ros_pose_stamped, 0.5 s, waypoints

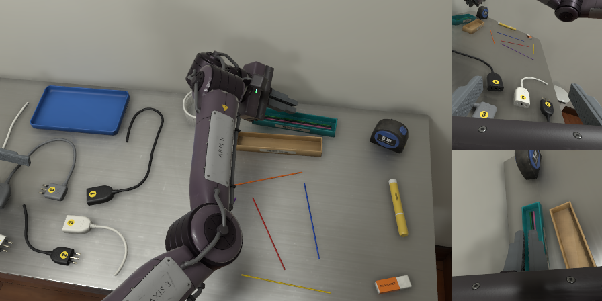R 715 -433 91, 20 -75 -62, -92 7 -39, 5. L 449 94 117, -5 -99 -13, -95 1 31, 110. Camera 63 -484 916, 53 17 -83, 18 -98 -8
right_pose: {position: {x: 0.7151, y: -0.4329, z: 0.0909}, orientation: {x: 0.551, y: -0.713, z: 0.400, w: 0.166}}
right_gripper: {position: 0.0047}
left_pose: {position: {x: 0.4485, y: 0.0940, z: 0.1166}, orientation: {x: 0.597, y: -0.457, z: 0.375, w: 0.543}}
left_gripper: {position: 0.1100}

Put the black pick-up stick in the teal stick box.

right_pose: {position: {x: 0.6715, y: -0.4191, z: 0.1270}, orientation: {x: 0.552, y: -0.714, z: 0.396, w: 0.168}}
right_gripper: {position: 0.0518}
left_pose: {position: {x: 0.4484, y: 0.0938, z: 0.1166}, orientation: {x: 0.597, y: -0.457, z: 0.375, w: 0.543}}
